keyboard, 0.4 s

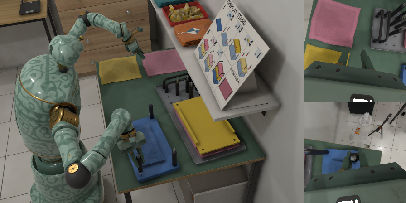R -128 1115 844, 28 86 -42, -82 0 -57, 21. L -129 1062 1566, 47 87 12, 22 1 -97, 36. Base. Camera 1237, -5 67 74, 100 7 0

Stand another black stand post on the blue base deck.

R> f13 s3 x21
